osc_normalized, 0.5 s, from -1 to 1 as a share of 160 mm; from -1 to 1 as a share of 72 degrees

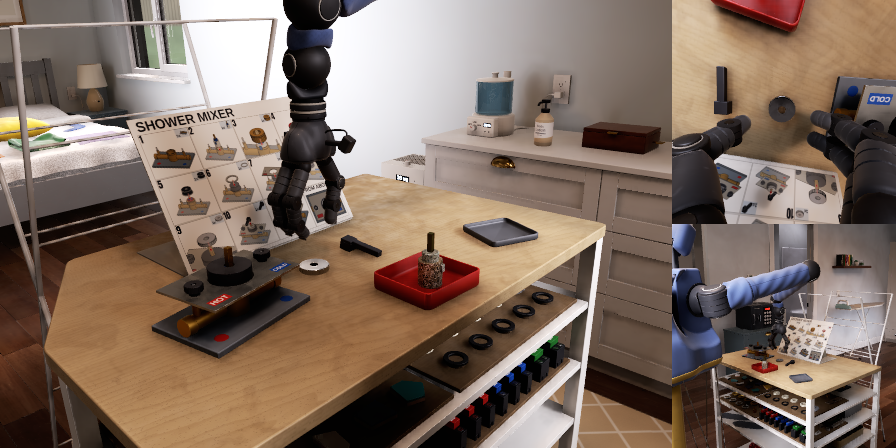R 770 -89 92, 0 3 -100, 7 100 3, 76, tips 0 -56 177, 15 43 174, -15 42 173. Camera 233 694 420, 50 -80 -33, -85 -52 -4

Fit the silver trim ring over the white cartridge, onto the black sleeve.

[0.003, -0.008, -0.017, 0.000, 0.000, 0.000, 0.34, 0.000, 0.103, -0.098, 0.000, -0.011, -0.023, 0.000, -0.012, -0.021]
